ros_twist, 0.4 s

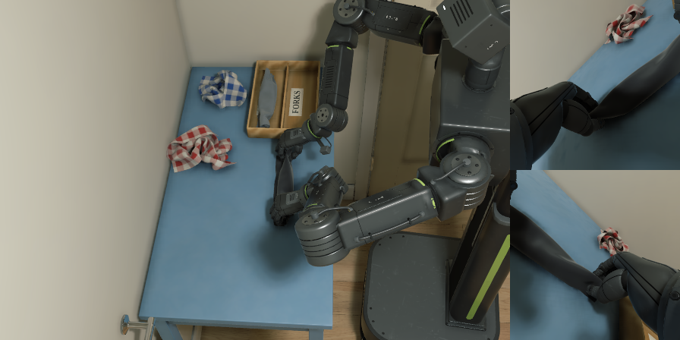R 491 -73 800, 14 2 -99, 98 11 14, 1, tips 13 35 103, 18 49 105, 3 50 105, -11 46 102, -23 48 92. L 469 121 800, 14 1 -99, -98 -11 -14, 9, tips 13 -30 104, 17 -51 105, 3 -51 105, -11 -51 102, -23 -52 92. Base. Camera 271 971 2154, 18 -58 -79, -98 -20 -8

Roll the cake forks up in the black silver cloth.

right_twist: {linear: {x: 0.000, y: 0.000, z: 0.000}, angular: {x: 0.00, y: 0.00, z: 0.00}}
right_gripper: {position: 0.015}
right_thumb: {thumb_x: 0.000, thumb_y: -0.017, thumb_z: 0.003}
right_index: {index_x: 0.000, index_y: 0.013, index_z: 0.002}
right_middle: {middle_x: 0.000, middle_y: 0.006, middle_z: 0.000}
right_ring: {ring_x: 0.000, ring_y: 0.010, ring_z: 0.000}
right_little: {little_x: 0.000, little_y: 0.011, little_z: 0.000}
left_twist: {linear: {x: 0.000, y: 0.000, z: 0.000}, angular: {x: 0.00, y: 0.00, z: 0.00}}
left_gripper: {position: 0.017}
left_thumb: {thumb_x: -0.001, thumb_y: 0.004, thumb_z: 0.001}
left_index: {index_x: 0.002, index_y: -0.009, index_z: 0.000}
left_middle: {middle_x: 0.000, middle_y: -0.007, middle_z: 0.000}
left_ring: {ring_x: 0.000, ring_y: -0.007, ring_z: 0.000}
left_little: {little_x: 0.000, little_y: -0.009, little_z: 0.000}
cmd_vel: {linear: {x: 0.000, y: 0.000}, angular: {z: 0.000}}
